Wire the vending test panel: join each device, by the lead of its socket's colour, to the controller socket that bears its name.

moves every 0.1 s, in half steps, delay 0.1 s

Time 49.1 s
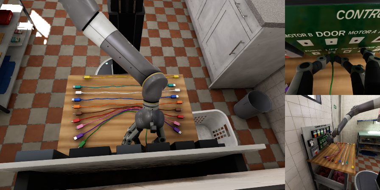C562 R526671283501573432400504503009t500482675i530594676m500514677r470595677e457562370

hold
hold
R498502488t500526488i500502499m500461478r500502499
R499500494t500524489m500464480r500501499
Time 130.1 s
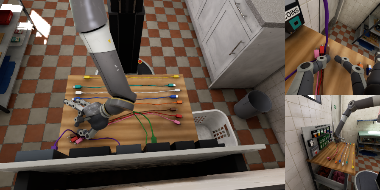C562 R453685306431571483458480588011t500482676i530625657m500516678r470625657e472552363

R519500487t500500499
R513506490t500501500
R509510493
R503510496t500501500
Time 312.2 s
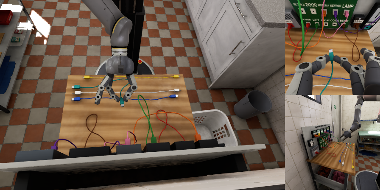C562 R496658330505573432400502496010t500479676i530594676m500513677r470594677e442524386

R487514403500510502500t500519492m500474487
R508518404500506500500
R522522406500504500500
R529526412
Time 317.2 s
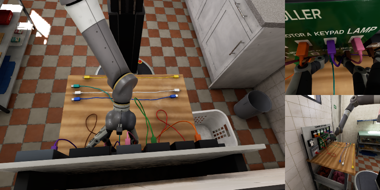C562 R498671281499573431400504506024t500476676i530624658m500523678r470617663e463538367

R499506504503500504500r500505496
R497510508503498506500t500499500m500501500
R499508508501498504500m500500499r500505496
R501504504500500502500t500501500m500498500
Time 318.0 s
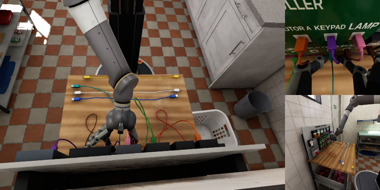C562 R498673282497573432400501505024t500475676i530624657m500522678r470623659e464538367

Rt500505500m500495500
Rt500500499m500495500
Rm500495500
Rt500502499m500499499
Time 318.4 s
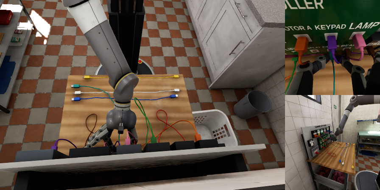C562 R498673282497573432400501505014t500479676i530624657m500517678r470623659e465538367

Rt500516494i500497503m500480491r500499500
Rt500529487i500493506m500463478r500497503
Rt500537480m500451466r500493505
R500500498i500492506r500493506
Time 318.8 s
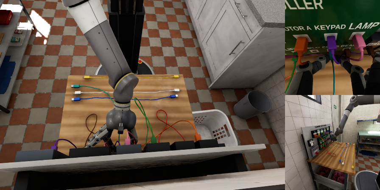C562 R498673282497573432400501505010t500481675i530622659m500514677r470620662e465538367

R499500490i500492506r500492506
R498498482i500492506r500492505
R499496474i500492505r500492505
R498496468i500492505r500494504
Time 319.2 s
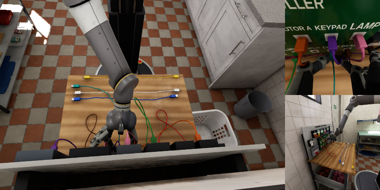C562 R498673282497574432400501505008t500483675i530613667m500514677r470611668e465538366

R496496466i500493505r500492504
R495496464i500492505
Ri500495503r500496502
R494496472i500501499r500495502
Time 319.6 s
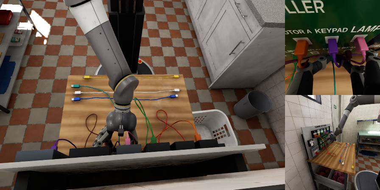C562 R499673280498574433400501504008t500483674i530604673m500515677r470601673e467538366

Ri500501499r500494502
Ri500499500r500495502
R495496474t500533482i500498501m500452468
R498498482t500525488i500505497m500463478r500507497
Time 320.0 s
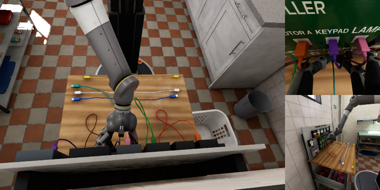C562 R499673280498574433400501505008t500483674i530602673m500515677r470595676e467538366

R499500492t500507497i500515490m500487494r500520489
R499500494t500494501i500520486m500505501r500522487
R500498498t500493501i500518486m500507501r500522484
R501494506t500492502m500508502
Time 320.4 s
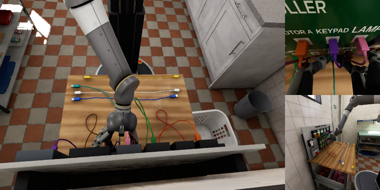C562 R499673280497573432400501505011t500481674i530613666m500516677r470611668e466538366

R500484516t500493501m500508501
R498468533t500494501m500506501
R494452545500502498500m500503500
R488442560500506498500t500498501m500499500r500501500
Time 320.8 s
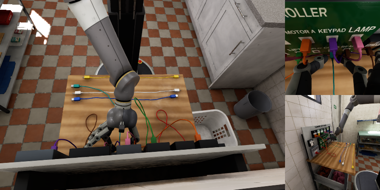C562 R499669284497573432400500505027t500474676i530624657m500525678r470624657e465534367

R479438573500510498500t500502500m500497500
R474444580500516498500t500503500e476440535
R470452583502524498500e482448533
R470466581502530500500
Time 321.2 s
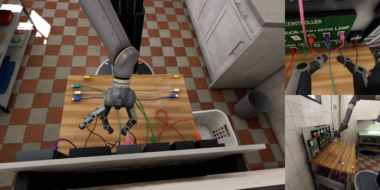C562 R494656299493573432401502513027t500473676i530624657m500523678r470625656e459520375

R470478577500532500500
R471488568500534500500
R470494560500538502500
R469500556502540502500
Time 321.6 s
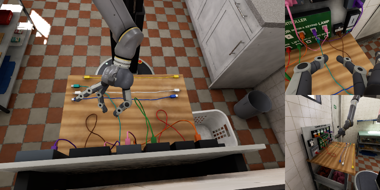C562 R487650316478573435407503536024t500475676i530624657m500523678r470625657e458513379

R471506554502538502500
R469508553500538502500e511510489
R467512553500540500500
R466516551500540500500
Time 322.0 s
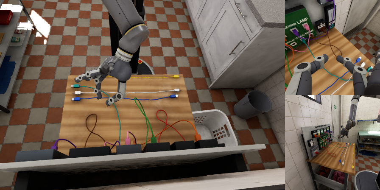C562 R480651329460573445421502561024t500475676i530624657m500522678r470625657e461514377

R466518549502538502500
R468520547502538502500e510518487
R467522545500538502500e508522485
R467526543500538500500e504524487
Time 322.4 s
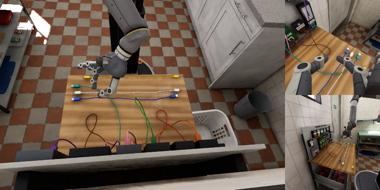C562 R472654340446573459442502581024t500475676i530624657m500522678r470625657e463517375

R467528541502538500500e501524490
R469530538502538502500e502526488
R470530534500538502500e502528488
R473532528500538500500e499530490
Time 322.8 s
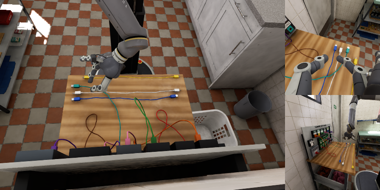C562 R465660350436574477468502595024t500475676i530624657m500522678r470625657e463522372

R475536525502538500500e497532490
R477536521500538500500e495534491
R478536517500536500500e493534493
R480532515502532500500e493532495
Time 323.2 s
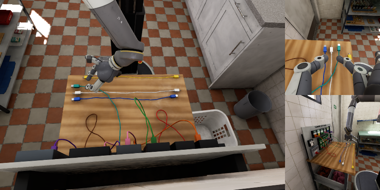C562 R459668356432573496497502600024t500475676i530624657m500522678r470625657e463529370

R483528512500528500500e492528497
R489520508500520500500
R495512505500512500500
hold
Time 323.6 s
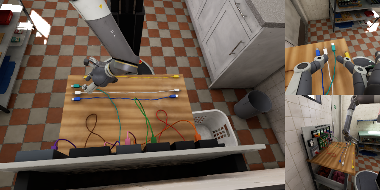C562 R455674359433573510517502599024t500475676i530624657m500522678r470625657e461535369

R500500500
hold
hold
R490504501
R478512505500502500500
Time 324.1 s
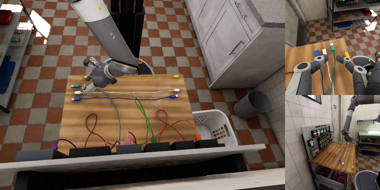C562 R455675359433573513520502598024t500475676i530624657m500522678r470625657e461536369

R463520509
R451526512e466520515
R453532512
R461532511500502500500
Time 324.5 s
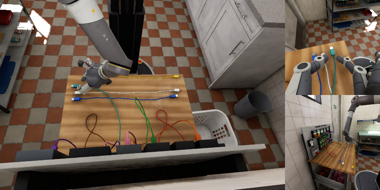C562 R447679361433573513521502598024t500475676i530624657m500522678r470625657e457539371

R479532507
R492530503
R500522500
R500514500t500505500m500495500
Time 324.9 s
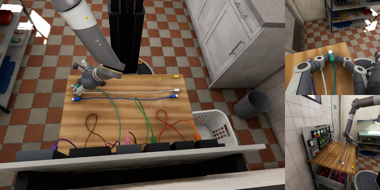C562 R442686362433573514522502597024t500475676i530624657m500522678r470625657e454545371

R501508504t500505500e494508503
R501508506e489508506
R501510506t500506500m500494500e494508503
Rt500506500m500494500
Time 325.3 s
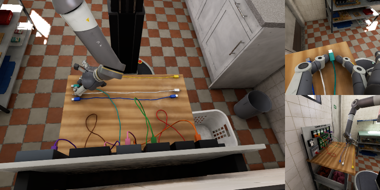C562 R442687362433573513522503598019t500477676i530624657m500519678r470625657e454546371

Rt500506500m500494500
Rt500508499m500494499
Rt500506498m500494498
Rt500513495i500497503m500484493r500497503
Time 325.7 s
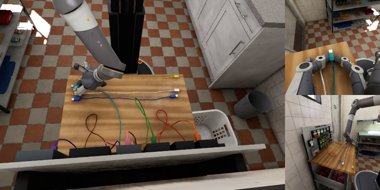C562 R442687362432573512522503598014t500478677i530624657m500515679r470625657e454546371

R501508508t500520491i500494505m500474487r500493506
R501502508t500522490i500493506m500472485r500491508
R501494508i500492506r500492507
R500474502504496497500i500492506m500473486r500492506
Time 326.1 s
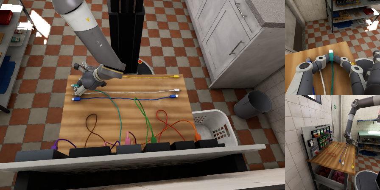C562 R442687363433573513522503598010t500480676i530620661m500513677r470619662e454546371

R499452494502490498500t500516494i500492506m500480491r500492506
R500444486500484500500t500510496i500492505m500488495r500493505e497448510
R499446480500478500500i500492505r500494504e492452515
R499458478502470500500i500492505r500497502e496460513
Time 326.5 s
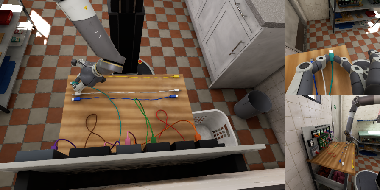C562 R442678361433573509515502599010t500480676i530611668m500513678r470610669e453537373

R497472478500466500500t500511496i500492505m500485494e497470510
R497482478500466500500t500513495i500492504m500482492r500499500e491480511
R497488480500464500500t500515494i500492504m500480491r500499500e489488511
R497490480498464500500t500517493i500494503m500477489e486490514
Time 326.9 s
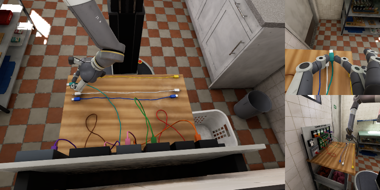C562 R442671356433574492490501599010t500480676i530601673m500514678r470607671e451530376

R497492480498464500500t500519493i500496502m500475488r500496502e480492517
R497492476500464500500t500520492m500472486r500494503e482492516
R497494474500464500500r500494503e482490516
R497496474500466500500r500495502e478492519
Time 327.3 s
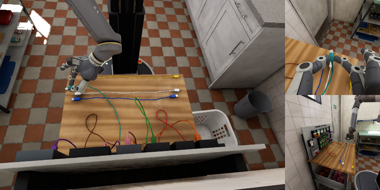C562 R441669351437573474463501593010t500480676i530595676m500514678r470603673e448527379

R495496474500466500500r500495502e477492521
R494496472498464498500e477490523
R494496471498464498500r500497501e479488523
R494496467500464500500e479488523
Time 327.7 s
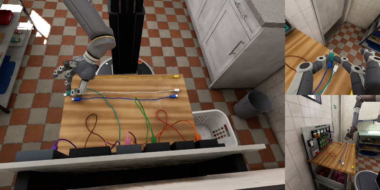C562 R440668344447573458439502579010t500481676i530595676m500514678r470597675e443525383

R493496463500464500500
R493498461500464498500
R493498461500464498500
R493498463500464500500
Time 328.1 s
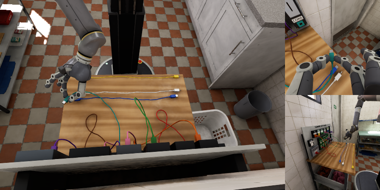C562 R439668336461573445420501559010t500481676i530595676m500514678r470595676e440523388

R493500461500464500500
R493500459500464498500
R493500459498466498500
R492502455498468498500
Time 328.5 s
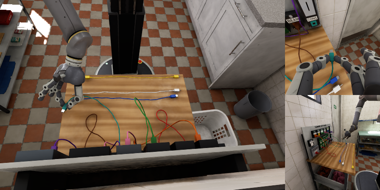C562 R438668326477574436406501535010t500481676i530595676m500514678r470595676e436522392

R493506446500468498500
R493510434500474500500
R498512424500480500500
R505512413500488498500
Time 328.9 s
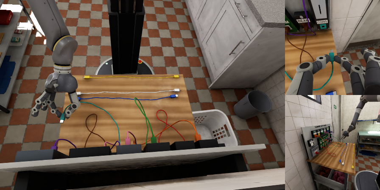C562 R437669314493573432401501512010t500481676i530595676m500514678r470595676e432526394

R512512408500494498500
R519514413
R524512420500502498500
R522510437
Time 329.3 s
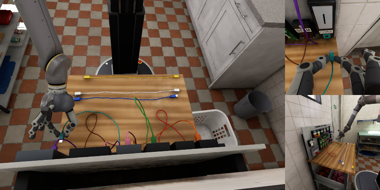C562 R439673295498573432400503506010t500481676i530595676m500514678r470595676e436534387

R516510454500504500500
R506508471
R502506486t500518493m500474488r500499501
R499502494t500513495i500498501m500482492
